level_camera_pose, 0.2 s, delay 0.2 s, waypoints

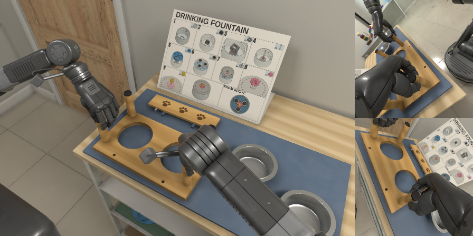R 13 575 389, 0 100 -2, -9 2 100, 19, tips 12 29 124, 21 64 125, 4 62 124, -13 59 122, -27 62 109. L -243 574 548, 0 100 0, -76 0 65, 18, tips 16 -30 124, 21 -64 125, 4 -62 124, -12 -60 122, -28 -62 109. Base. Camera 681, -2 71 70, 100 2 0
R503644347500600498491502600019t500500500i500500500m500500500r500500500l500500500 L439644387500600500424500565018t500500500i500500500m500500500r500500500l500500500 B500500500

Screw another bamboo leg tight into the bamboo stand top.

R503644348500600499537501593004t507514496i499491497l500501500 L440644386499600499462500593003t501486496i499508498m500501500r500499500l500499500 B500501500
